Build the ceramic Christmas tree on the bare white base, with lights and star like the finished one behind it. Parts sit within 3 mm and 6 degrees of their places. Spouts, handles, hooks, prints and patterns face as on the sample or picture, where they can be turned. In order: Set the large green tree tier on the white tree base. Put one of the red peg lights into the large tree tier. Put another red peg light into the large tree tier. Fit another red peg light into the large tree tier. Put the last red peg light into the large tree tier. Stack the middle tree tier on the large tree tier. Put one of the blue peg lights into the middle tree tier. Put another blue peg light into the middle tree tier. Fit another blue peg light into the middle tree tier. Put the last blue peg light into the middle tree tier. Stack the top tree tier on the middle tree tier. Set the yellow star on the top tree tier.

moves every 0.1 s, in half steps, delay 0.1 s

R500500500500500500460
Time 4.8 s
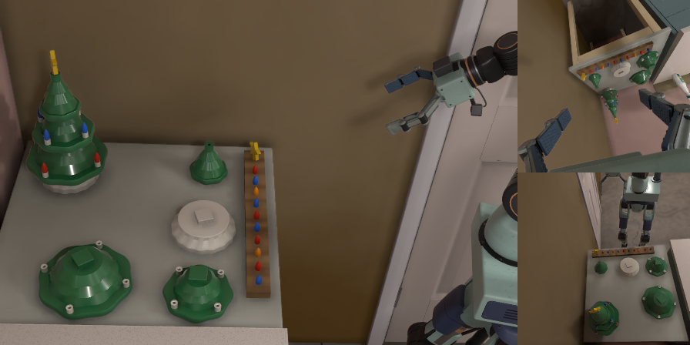C542 R585738567420560509488499401138e689663495

R493500505504498497460
R479498511512496496460
R464500517517492493460e484488531
R453504521523488489460e481484549
R445506522526484486464e476484556
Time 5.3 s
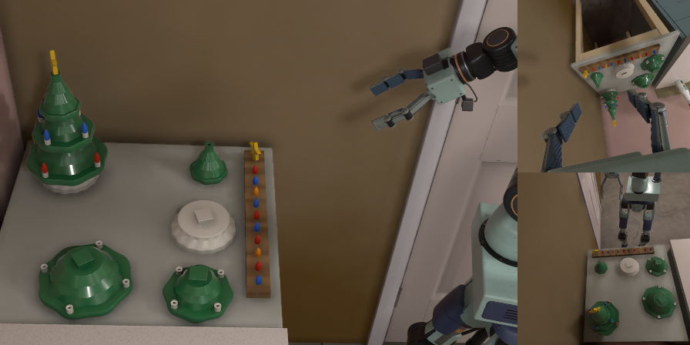C542 R578738571424563512495512401088e686660502

R442504521526484486500e468484553
R438504521528484486500e454482545
R438506521528482486500e445484537
R436506518528482486500e440486531
R436506516528482488500e437488526
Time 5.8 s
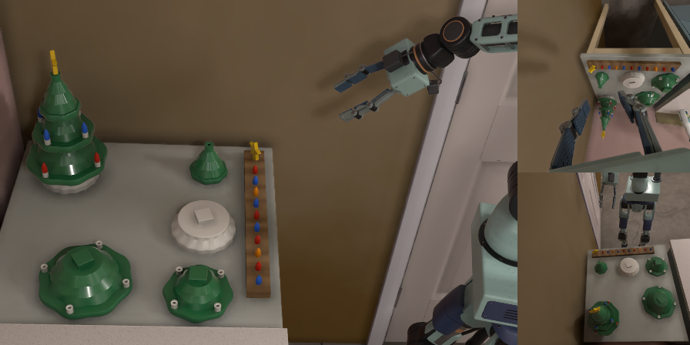C542 R563740576431570516513534407066e675657513

R433506514528480488500e435490522
R433506512527480488500e431492514
R430506508527480488500
R430506506528480488500
R430506504529480490500
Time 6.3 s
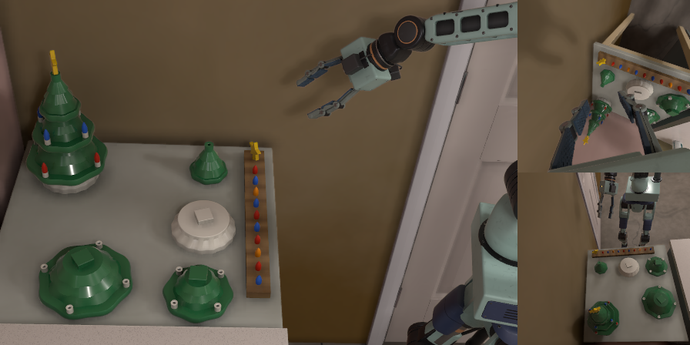C542 R542741580437574523537555425066e652654518

R432508502527480490500
R429508499527478490500
R427508497527478490500
R426508495527478490500
R428508491525476490500
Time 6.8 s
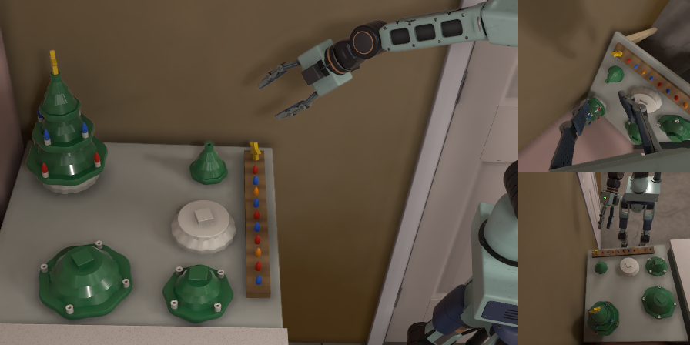C542 R522744579440574529557566451066e632656517

R428508489525476490500
R427510487527478492500
R426510481527476492500
R426510479527476492500
R428510476525476494500
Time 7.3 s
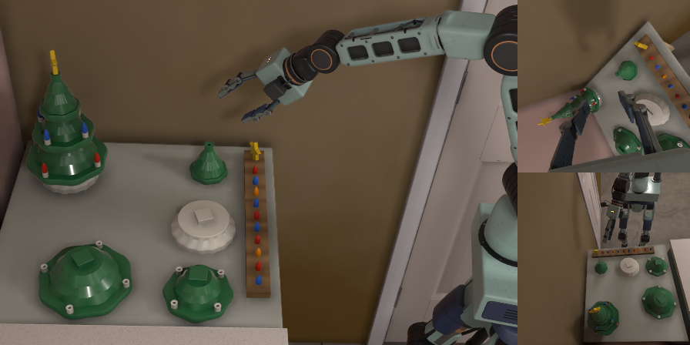C542 R503746575440572533570568479066e618661515

R427512472525476494500
R427514469525476492500
R428514466525474492500
R430514464525474494500
R432514462526474496500
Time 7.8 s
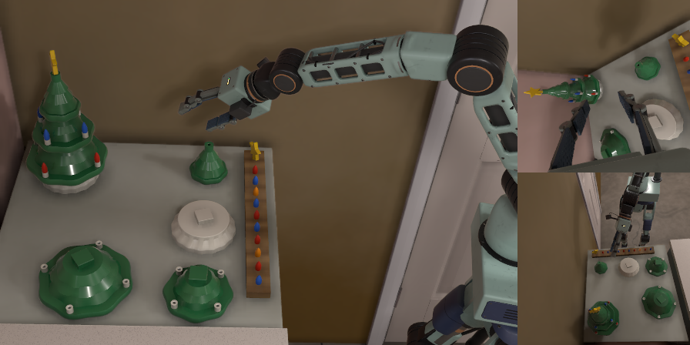C542 R481750566437568536576562516066e601671509

R431516456525474494500
R432516454523474494500
R434518453524474496500
R436518449524474496500
R437520443524474496500
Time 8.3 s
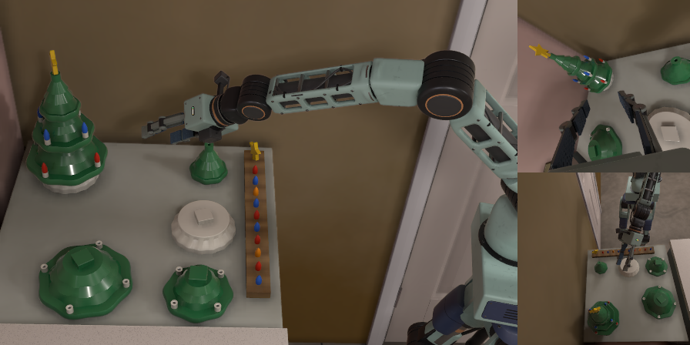C542 R462755554431564535572550548066e589681504

R439522442524472496500
R443522442524472496500
R446522439524474498500
R447524431524472498500
R449526429524472498500
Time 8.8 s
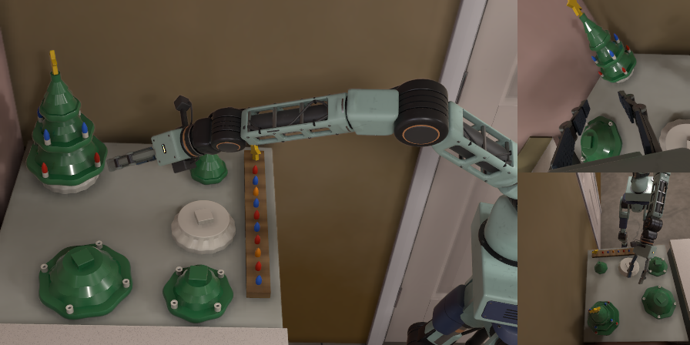C542 R446761536425558531557533575066e580693499

R453526432522472499500
R457528428522472499500
R461528429522472499500
R464530422522470501500
R469530426522472501500
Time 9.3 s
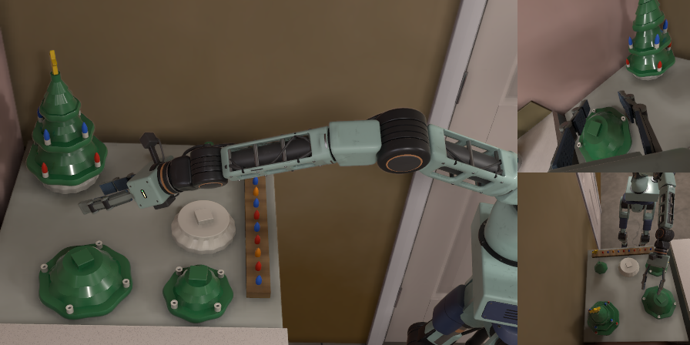C542 R435768518419554524537515592066e575702495

R475528431520476501500
R482522444514480502500
R488516459510484500500
R494510475506490499500
hold
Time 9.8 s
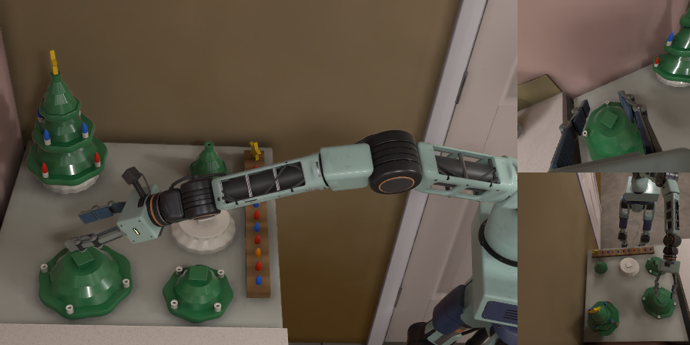C542 R430774503415551516518500598066e572711491

hold
hold
R500502502
R502514502
R502528502
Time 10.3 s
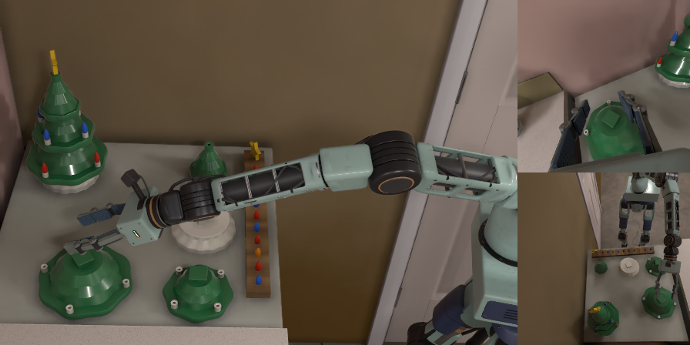C542 R430774502415551515518501598066e572711491

R502544502
R502554502
R502552502
R502546502
R500532500
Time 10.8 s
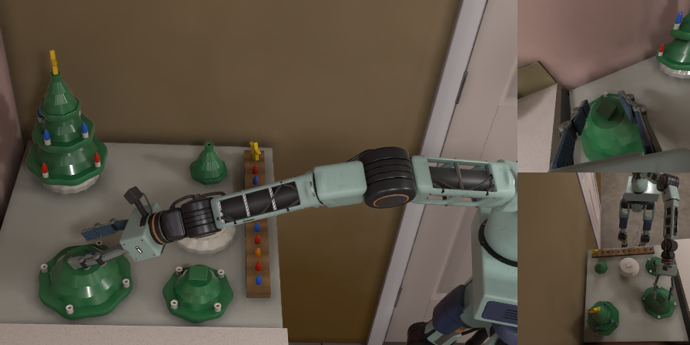C542 R430788503415551515518501598066e570719487

R500518500
R500508500
hold
hold
R500500500500500500460
R500500500500500500460
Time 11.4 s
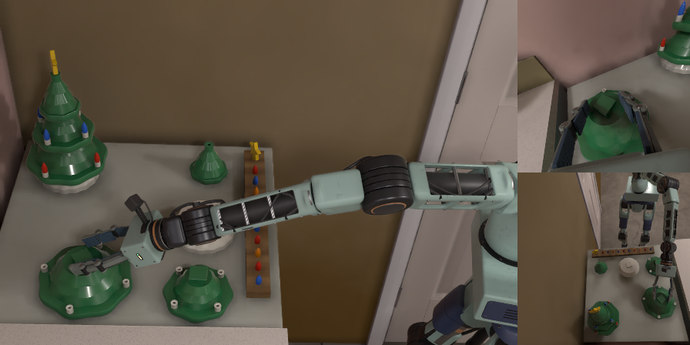C542 R430791503415551515518501598066e570721487

R500500500500500500460
R500500500500500500460
R500500500500500500490
R500500500500500500490
R500500500500500500490
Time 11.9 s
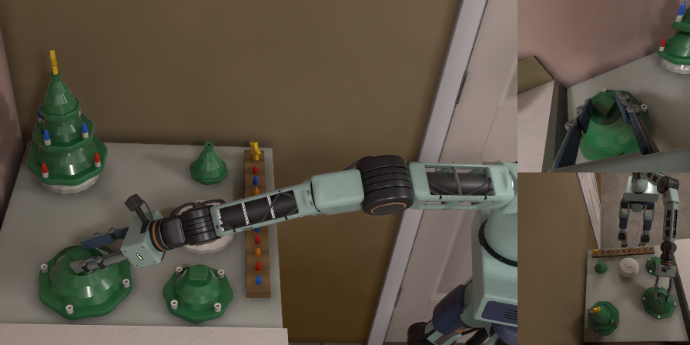C542 R430791503415551515518501598051e570721487

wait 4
R502486502
R507472505
R525458517500504502500
R547456529498510502500
R565458541500512500500
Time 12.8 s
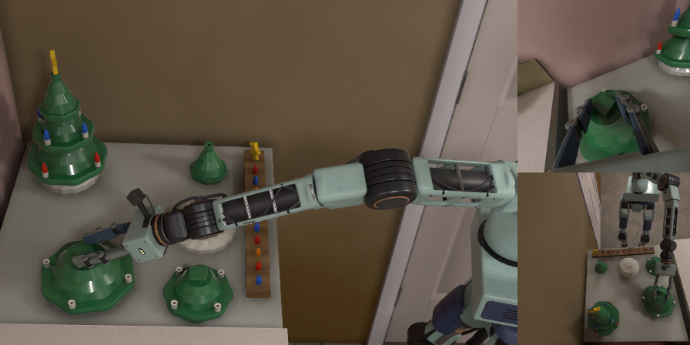C542 R434786506416551517520501598051e574712484

R574462550500512500500
R579468557500512502500
R579474555502510502500
R579478555502510500500
R581480557500510500500
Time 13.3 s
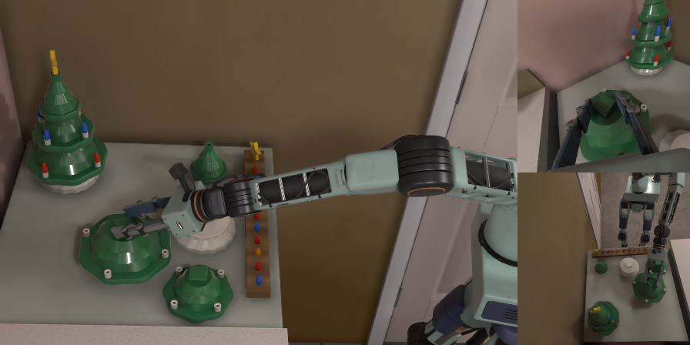C542 R455778519418551525529501596051e585697476

R581482557500510500500
R581484555502510500500
R581486557502510500500
R579488555500510500500e530480485
R572492552500512500500e526486482
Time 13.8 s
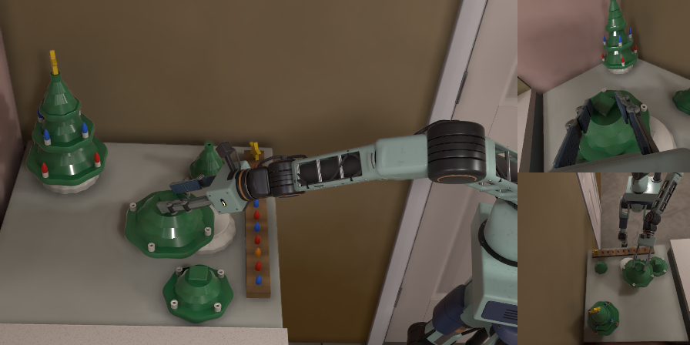C542 R478775534420551531537501593051e595688474

R563496543502512502500e518492483
R547500531502510502500e512500484
R529504520500508500500
R514502512500506500500
hold
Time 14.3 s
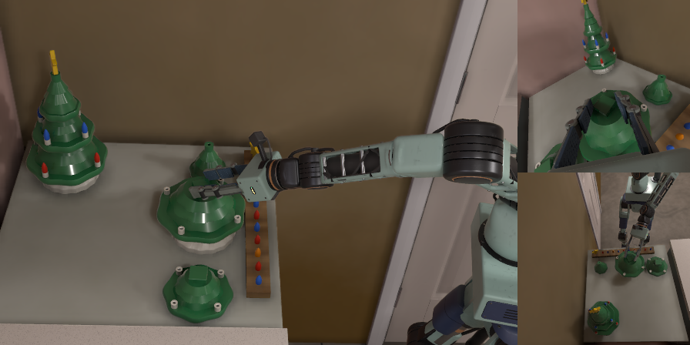C542 R490775543423551538545501589051e598687471

hold
R502496498
R502496500
R501494504500504500500
R498494512500508500500
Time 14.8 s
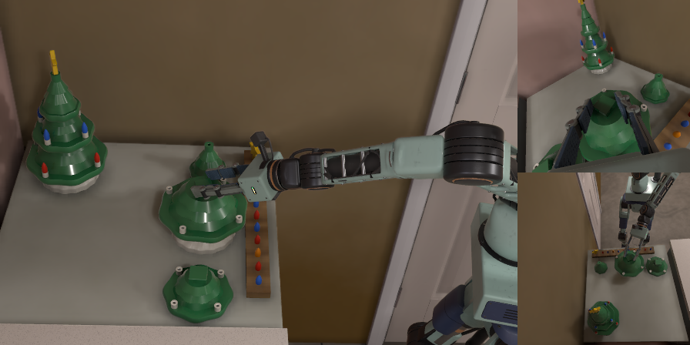C542 R491776544424552539546501589051e598687471

R494494527500510502500
R492496544500514502500
R491496548500516502500
R491496546500518502500
R495498531500514500500
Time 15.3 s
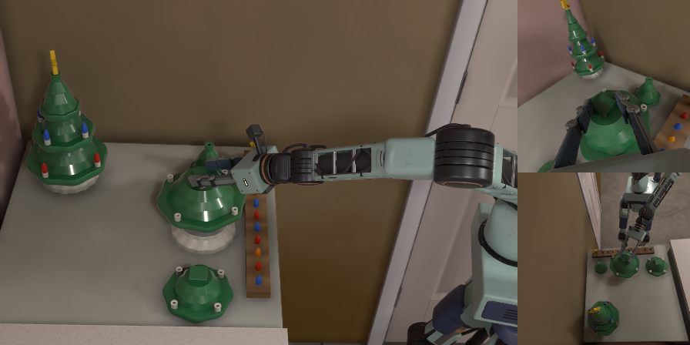C542 R489775552428551547556501583051e594690471

R498500514500508502500
R501498504502504502500
hold
R502496500500500500500
hold
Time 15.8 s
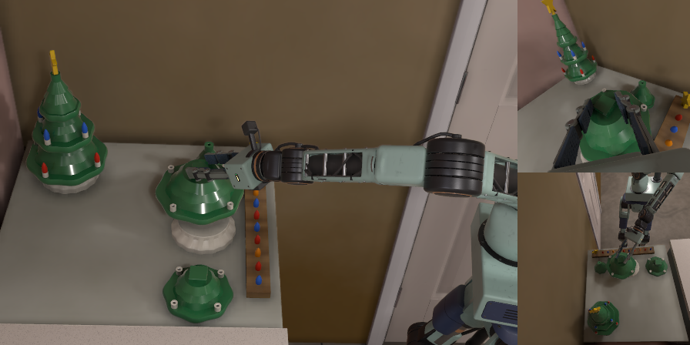C542 R488776556432551553562501578051e592694470

hold
R501496494500496500500
R504494485500492500500
R508494473500486502500
R512494458500480502500
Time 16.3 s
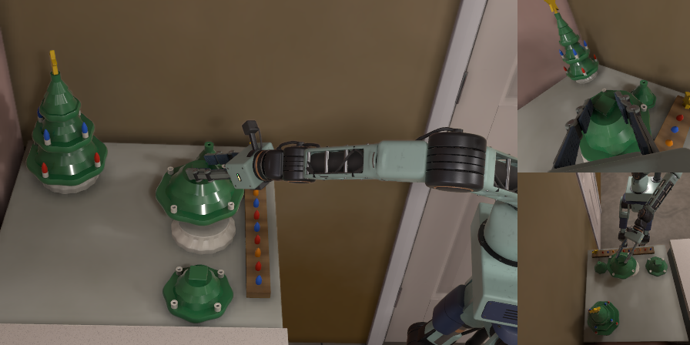C542 R488775555430552550558501581051e593691472

R513496452502478500500
R512498456502480500500
R507500469500484500500
R504500483500490500500
R501498496500494500500
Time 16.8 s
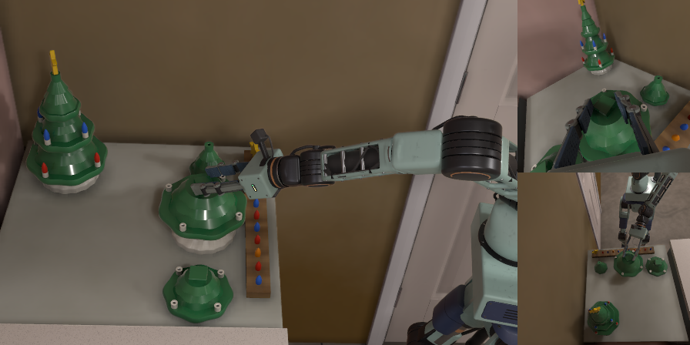C542 R491775544422551537544501590051e597685473

R502498498
hold
hold
hold
R500502500
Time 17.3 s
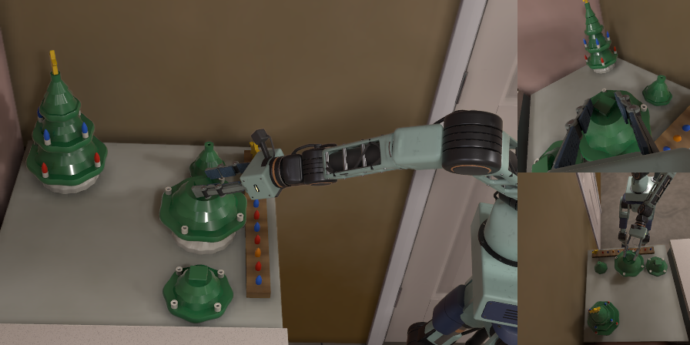C542 R491776544422551535541501591051e597684475

R500506500
R502508500500502502500
R502508502e494516485
R502508500e492514489
R502508500e495510495
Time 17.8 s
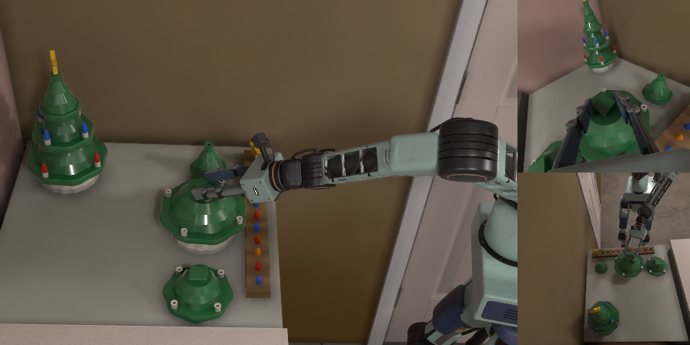C542 R491778544422551535542501591051e595688472

R502508500e495510497
R502508500e495510497
R502508500e493510495
R502506500
R502502500
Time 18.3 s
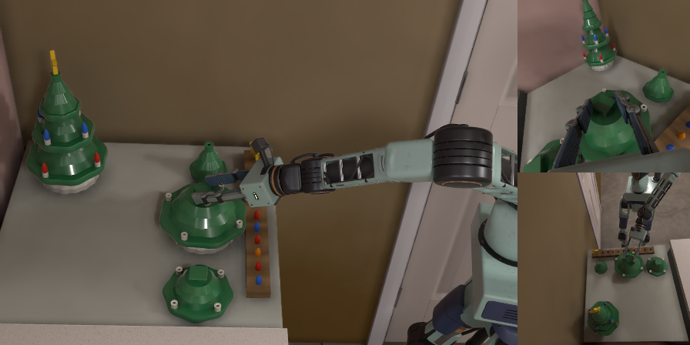C542 R491781544422551536542501591051e594690471

hold
hold
R500502500500500500511
R500498500
R502488502
R505478507
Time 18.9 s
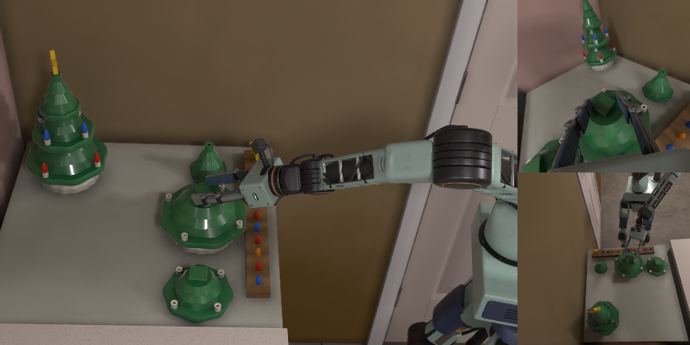C542 R491781544422551536542501591060e594690471

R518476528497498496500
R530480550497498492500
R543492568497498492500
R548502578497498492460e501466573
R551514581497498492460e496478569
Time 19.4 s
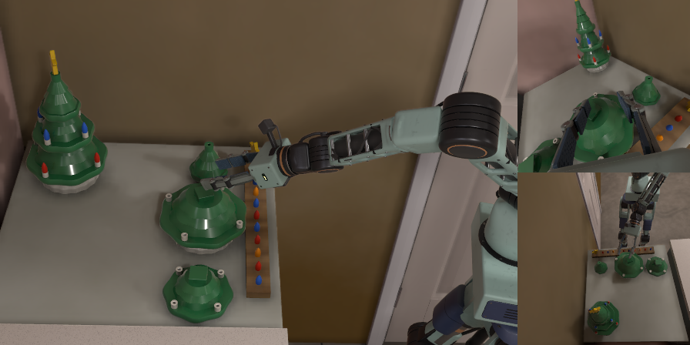C542 R497776554423554534541501591062e597680483

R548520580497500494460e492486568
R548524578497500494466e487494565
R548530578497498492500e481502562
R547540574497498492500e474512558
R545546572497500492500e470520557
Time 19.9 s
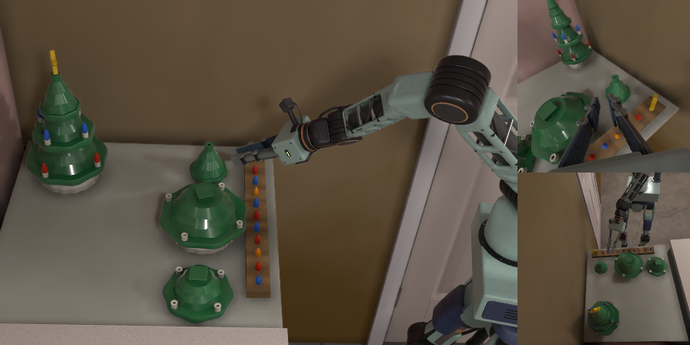C542 R512783578427560531539501592019e592678505

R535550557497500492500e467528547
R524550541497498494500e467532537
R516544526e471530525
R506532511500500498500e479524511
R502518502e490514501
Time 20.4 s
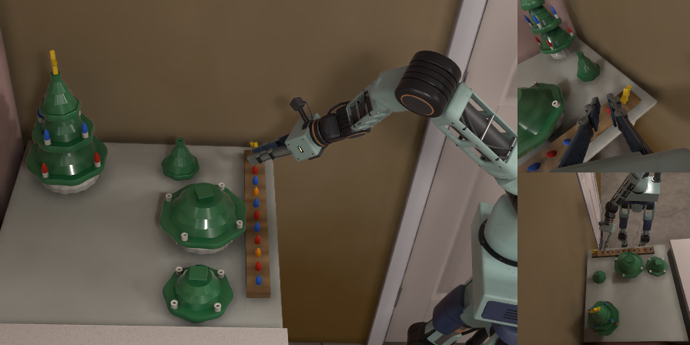C542 R519796590429564529539501592019e584686514

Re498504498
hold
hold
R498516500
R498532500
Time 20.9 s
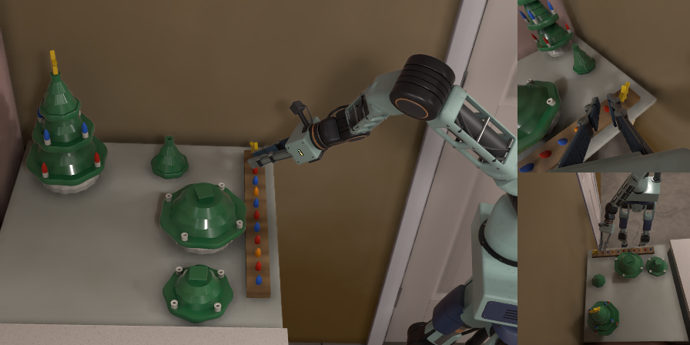C542 R520797590430565529539501592019e583687514

R500534502
R502524502
R500510500
R500504498
hold
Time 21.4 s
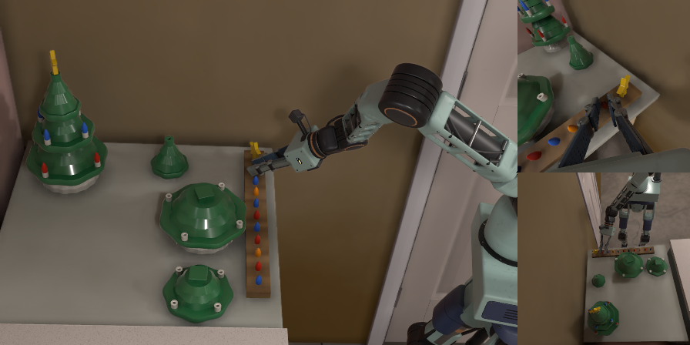C542 R519804590430565529539500592019e580692514

R500500500500500500481
hold
hold
hold
hold
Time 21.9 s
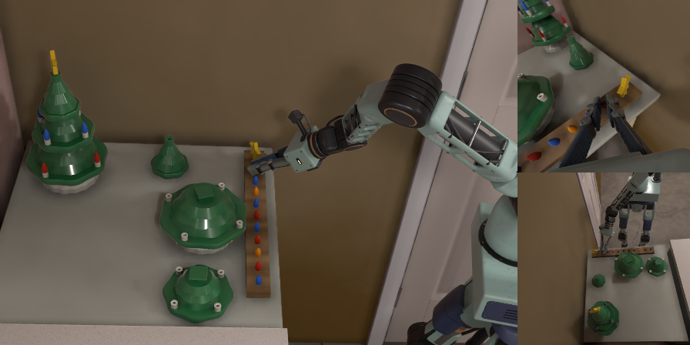C542 R519804590430565529539500592012e580692514

hold
hold
hold
R500486500
R497468496e517476493
R484456486498498498500e527466488
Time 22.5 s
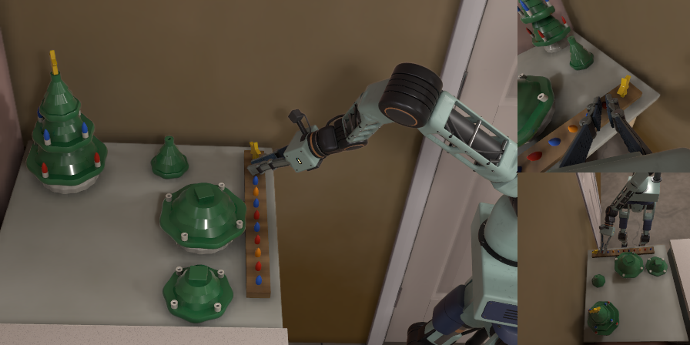C542 R519802590430565529539500592012e582689514

R466448475500496500500e532462487
R446452462500494500500e530468481
R428456448500494500500
R420466441500494500500
R416472440500494500500
